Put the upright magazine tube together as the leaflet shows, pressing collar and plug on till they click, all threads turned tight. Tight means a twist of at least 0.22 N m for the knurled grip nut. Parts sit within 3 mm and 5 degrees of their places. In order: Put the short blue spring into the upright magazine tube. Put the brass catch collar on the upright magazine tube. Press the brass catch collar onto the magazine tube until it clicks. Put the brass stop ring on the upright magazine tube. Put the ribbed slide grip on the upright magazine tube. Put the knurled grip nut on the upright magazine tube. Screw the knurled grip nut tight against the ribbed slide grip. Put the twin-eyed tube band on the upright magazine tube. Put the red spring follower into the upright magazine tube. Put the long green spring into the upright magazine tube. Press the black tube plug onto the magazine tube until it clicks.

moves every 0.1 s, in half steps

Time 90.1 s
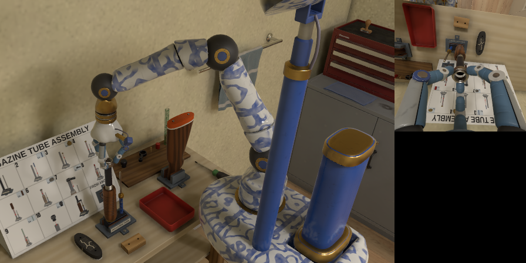C533 R447704517499600500407499464028t500478645i519511645m481511645e524615526

R499506501
R497506500
R499506501
R499506501
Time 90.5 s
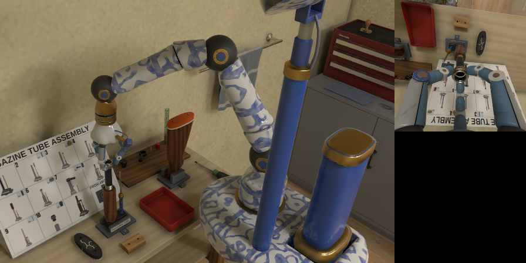C533 R447706517499600500407499464028t500478645i519511645m481511645e523616526

R501506501
R501508499
R501508499
hold
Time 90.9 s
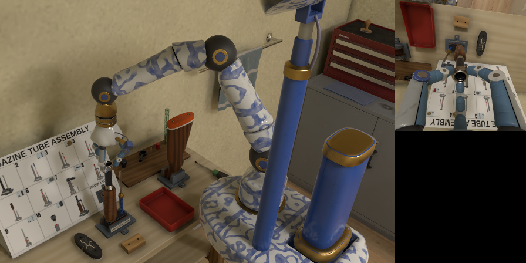C533 R447708517499600500407499464028t500478645i519511645m481511645e523616526

hold
hold
R501520501
R501542501500498497500
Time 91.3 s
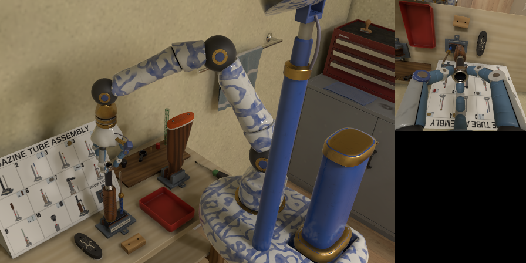C533 R447709517499600500407499464028t500478645i519511645m481511645e522616526

R501554501
R501554501
R503546500
R503538500
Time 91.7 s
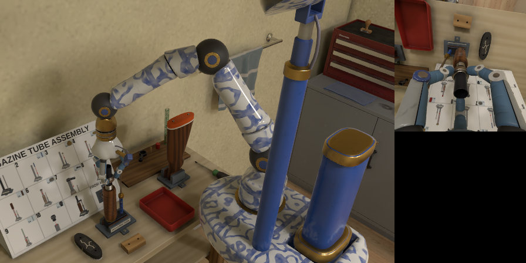C533 R447720517500600500407500463028t500478645i519512645m481511646e518620527

R501528501
R501520501
R503512500
hold
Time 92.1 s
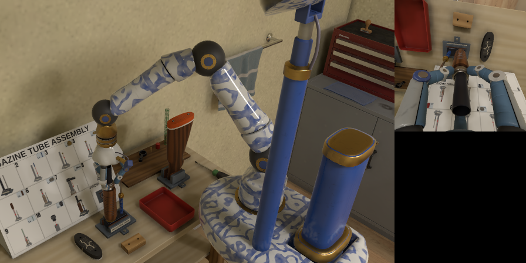C533 R447725517500600500407500463028t500478645i519512645m481511646e516621528

hold
R501498501t500507497i489492495m512492494
hold
R501500501
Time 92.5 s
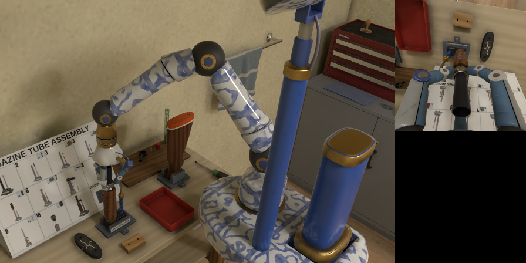C533 R447725517500600500407500463028t500478645i519512645m481512646e516621528

R501502501
R501504501
R501504501
R503504500
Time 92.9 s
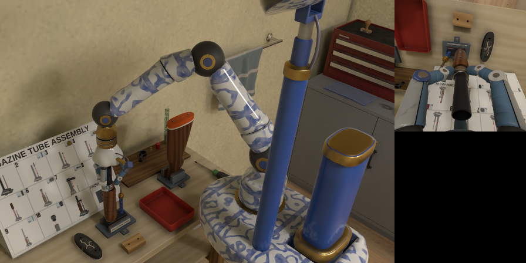C533 R447726517500600500407500463028t500478645i520511645m481512645e516621528

R503504500
R501504501
R501504501
R503504500
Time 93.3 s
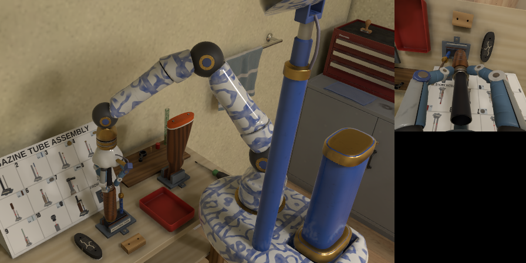C533 R447727517500600500407500463028t500479645i520511645m481512645e515622528

R501498501i487494494
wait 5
R504498501
R504498501500510500500
R503498500500548500500
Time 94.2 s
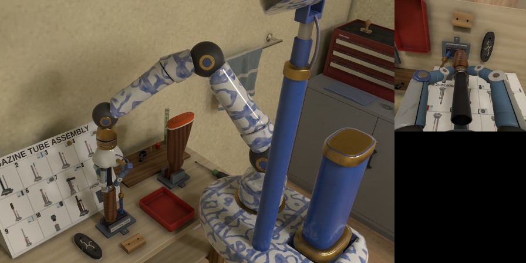C533 R447727517500600500407500463028t500479645i519512645m481512645e515621528

R501498501500588500500
R501498501500610500500
R503498503500616500500
R503498503500616500500
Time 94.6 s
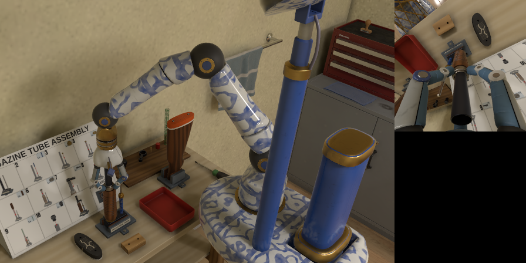C533 R447727517500600500406500534028t500479645i520511645m482512645e515621522

R501498501500608500500
R501498501500570500500
R501498501500528500500i486495494m510491495
hold
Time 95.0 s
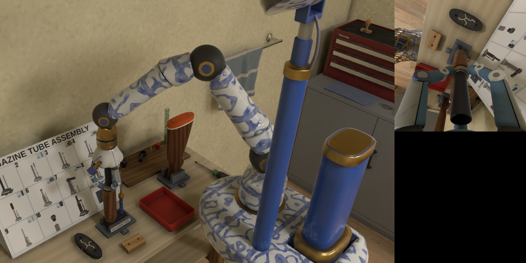C533 R447727517500600500435500576028t500478645i520511645m482512645e515620519

hold
R504498501500504500500t500504499i493498498m505495498
R504500501500498500500t500501500i500499500m501500500
R504500501500458500500t500499500i501500500m499501500
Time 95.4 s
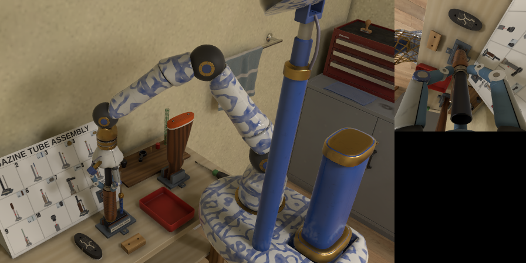C533 R447727517500600500435500576029t500478646i521511646m482512646e515620519

R504500501500414500500t500498500i501501500m498501500
R501502501500392500500t500498500i501500500
R500500500501386499500t500498500m498501500
R500500500501386499500i500499499
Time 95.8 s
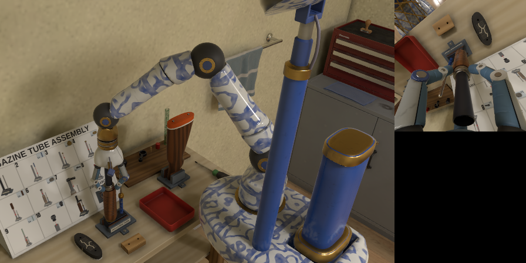C533 R447727518500600500401500516034t500475646i524513646m480513646e515621524

R500500500500394500500t500501501i500501500m500498501
R500498500500430500500t500503501m498499501
R500498500500478500500
R501500499500540500500t500501499i498499499m503498499
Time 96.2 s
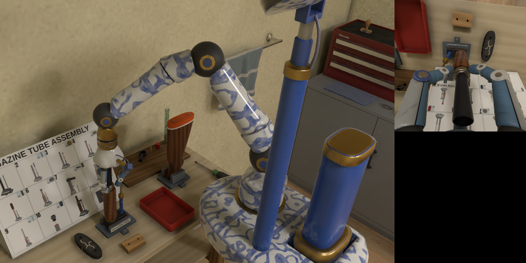C533 R447727518500600500406500466034t500477647i523514646m478512647e515621527

R500500500500588500500t500508497i489493496m512493495
R500498500500610500500t500515493i480488490m521488489
R500498500500614500500t500519491i474486486m526484484
R501498501500614500500t500518491
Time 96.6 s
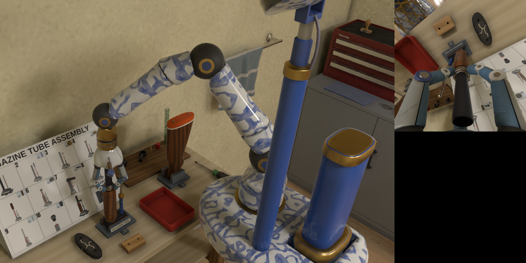C533 R447727517501600500407500536027t500481645i521510645m482511646e515621522

R501498501500606500500t500513493i480491490m519488489
R501498501501570501500t500505498i493497497m506496497
R500498503501522501500t500499500i500501500m499501500
R501498501500460500500t500499500i501502500m498501500
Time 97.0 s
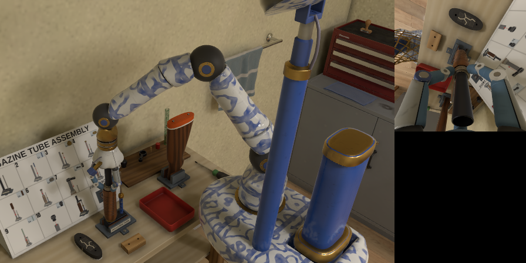C533 R447727517500600500436500577029t500479646i523510646m481512646e515620518

R501498501500414500500t500499500i501502500m498501500
R501500501500390500500t500498500i501501500m498501500
R500500500500384500500i502500500m497502500
R500500500500384500500m498501500
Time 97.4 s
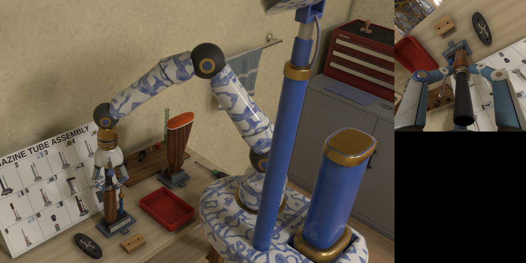C533 R447727517500600500401500516034t500477646i524513646m479513646e515621523

R500500500500394500500t500501501i499501501m501499501
R500500500500432500500t500503501i496500501m502498501
R500498500500480500500m503498501
R500498500499538499500i495498500m504498500
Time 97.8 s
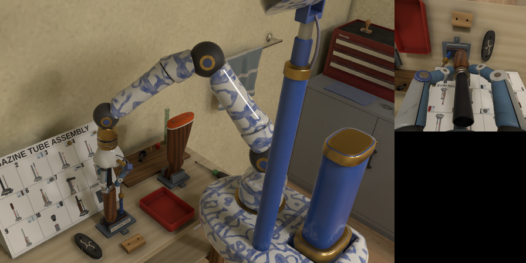C533 R447727518500600500406500466032t500478647i523513647m479512647e515621527

R500500500499586499500i497499500m501499500
R500500500500610500500t500507497i491495496m509494495
R500500500501614501500t500514493i483491491m517489490
R501500501500614500500t500516492i479489488m520487488
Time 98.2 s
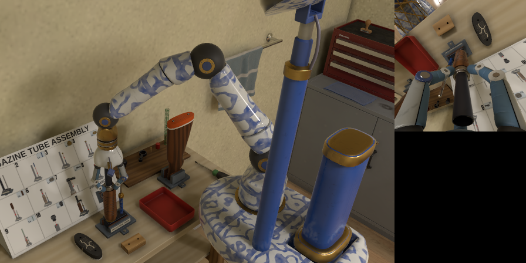C533 R447727517500600500407500536028t500480646i522511646m481512646e515620522

R501498501500608500500t500511495i485493493m514491493
R501498501500570500500t500503499i495498499m504497499
R500498503500522500500t500499501i500501501m499501501
R500498503500460500500t500498500i501501500m498501500
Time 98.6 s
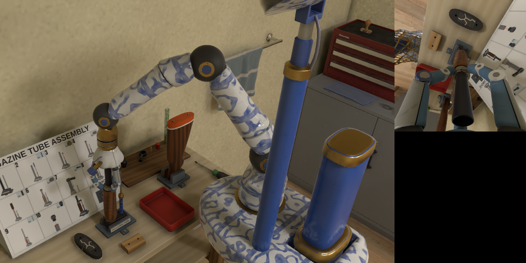C533 R447727517500600500436500577030t500479647i523511647m481512647e515620518

R501500501500412500500t500498500i501502500m498501500
R501500501500390500500t500498500i502502500m497502500
R500500500500386500500t500494500i504502500m496502500e500504534
R500500500500386500500i503502499
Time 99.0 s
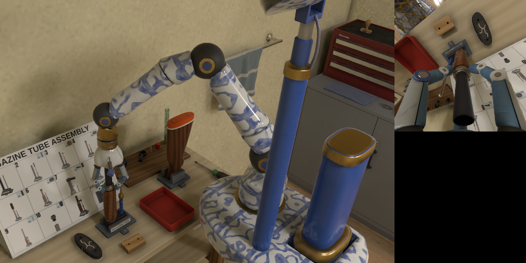C533 R447727518500600500401500516036t500475647i525514647m478514647e515621524

R500500500500394500500t500504500i496498499m502498500
R500498500500430500500t500505500m504497500
R501498499500478500500t500505500i495498500
R501500499500540500500t500503500i496498500m504497500
